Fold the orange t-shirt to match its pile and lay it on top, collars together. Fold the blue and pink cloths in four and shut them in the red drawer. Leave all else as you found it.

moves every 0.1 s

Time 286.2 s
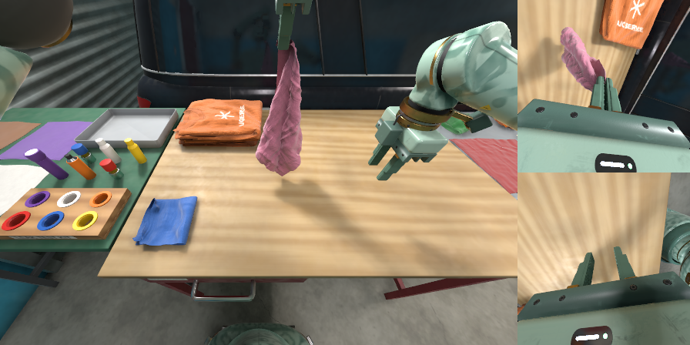C549 R568576318500600500499500400036e622542274 L513525354500591542501458591003e454499294 E500549

L500510516504500500500
L500512511
L499514506
L500515500500500500500
L500516496499500500500
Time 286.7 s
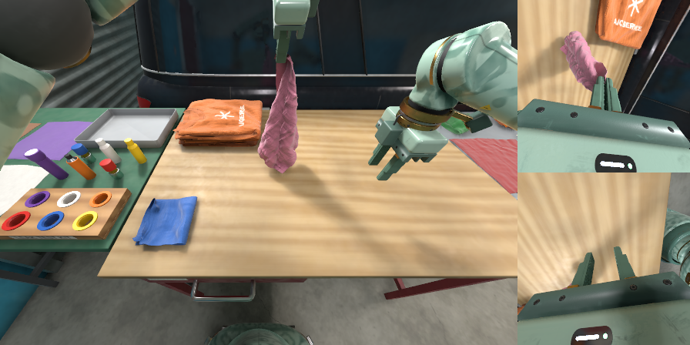C549 R568576318500600500499500400036e622542274 L513532358501590544501456590003e453503296 E500549

L501517490497500500500
L501518485496500500500
L501519481496500500500
L501519479496500500500
L501518479496500500500
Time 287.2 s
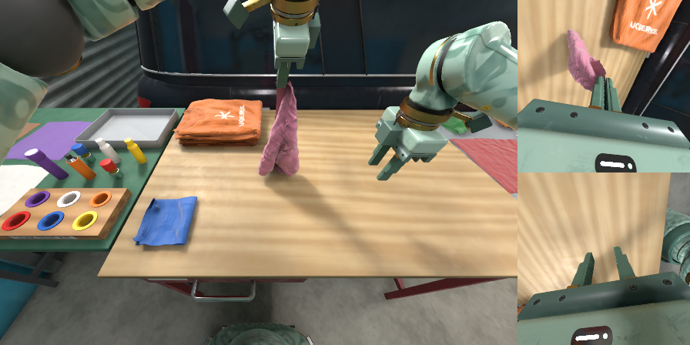C549 R568576318500600500499500400036e622542274 L513542350500592539501461592003e448506298 E500549

L501518479495500500500
L501519478495500500500
L502520478495500500500
L502520477496500500500
L502520477496500500500
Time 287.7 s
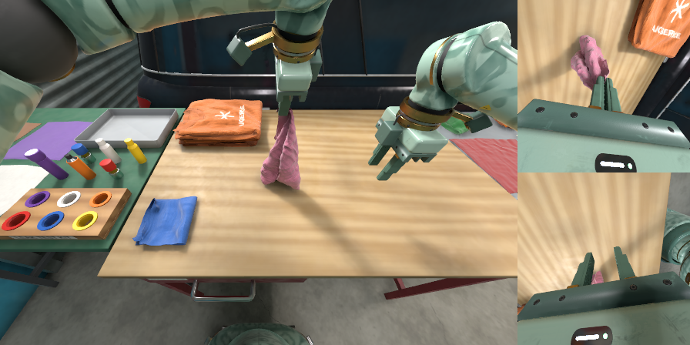C549 R568576318500600500499500400036e622542274 L514553338500595532501468595003e445507300 E500549

L501521476495500500500
L501522476495500500500
L501522475495500500500
L502521475496500500500
L502521476496500500500
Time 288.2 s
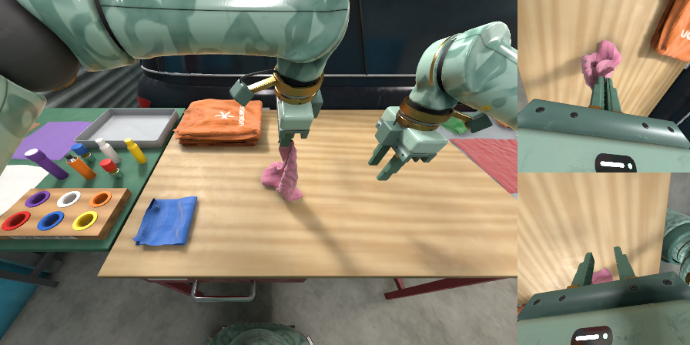C549 R568576318500600500499500400036e622542274 L515564326500597524501476597003e442510301 E500549

L501521476495500500500
L500521476495500500500
L500521476495500500500
L501520476496500500500
L500520476496500500500
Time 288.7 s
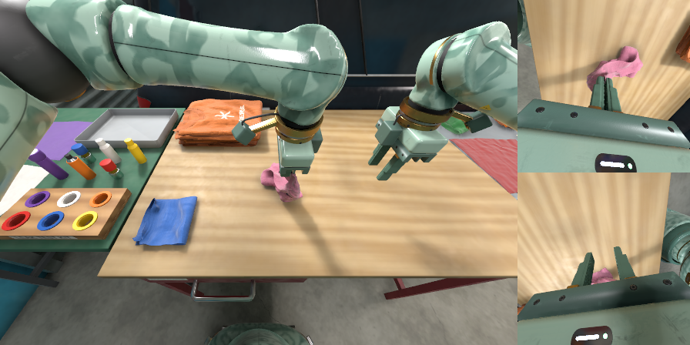C549 R568576318500600500499500400036e622542274 L515575314500599517501483599003e442514302 E500549

L500520475495500500500
L500520475495500500500
L500520475496500500500
L500520476496500500500
L500519475495500500500
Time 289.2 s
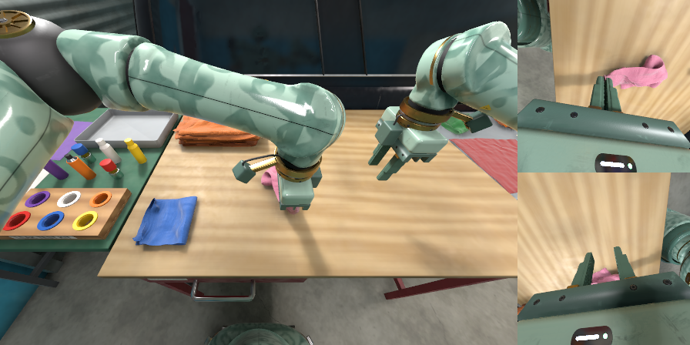C549 R568576318500600500499500400036e622542274 L515586301500600509501491600003e443518304 E500549

L500518474494500500500
L500517473493500500500
L500516475494500500500
L500510483
hold
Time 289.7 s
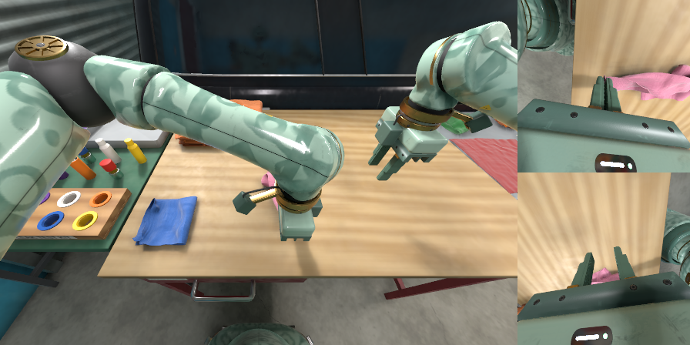C549 R568576318500600500499500400036e622542274 L514594290500600501501499600003e445523305 E500549

L500499499499500500500
hold
hold
hold
R484500510500500500503
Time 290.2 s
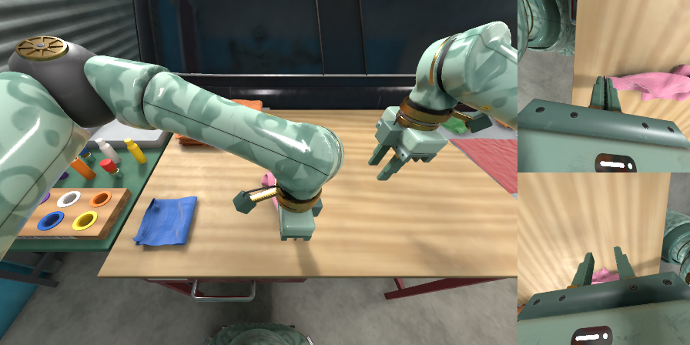C549 R568576318500600500499500400036e622542274 L514594290500600500501500600003e445523305 E500549

R468501521e473504531
R459502526
R460502525 L499500500
R461501524
R461502522501500500503
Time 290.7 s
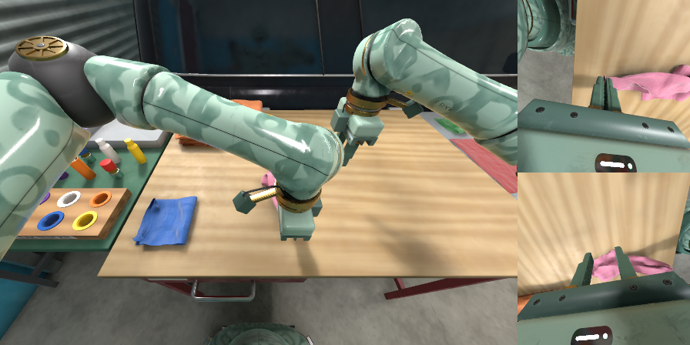C549 R548577332500600500499500400042e606543290 L514594290500600500501500600003e445523305 E500549

R461504520
R462504517501500500503
R463505514e465506517
R464505512e466507515
R464506512e466506513
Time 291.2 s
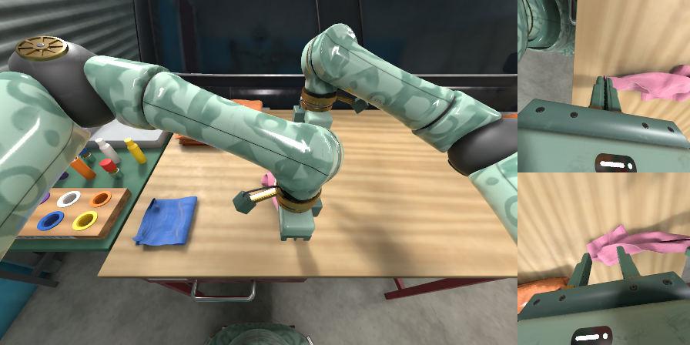C549 R529580340500600500499500400045e588544300 L514594290500600500501500600003e445523305 E500549

R464505512500500500505e465504511
R464505511
R466505510
R479504507
R492501502
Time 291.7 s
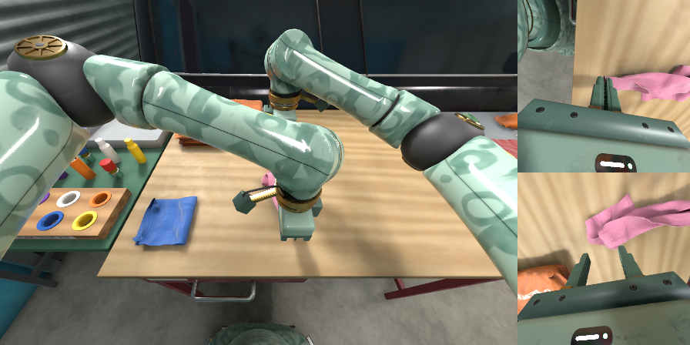C549 R514582345500600499499499400050e572545304 L515594290500600500501500600003e445523305 E500549

hold
hold
hold
R501502502501494500500
R502503504501488500500
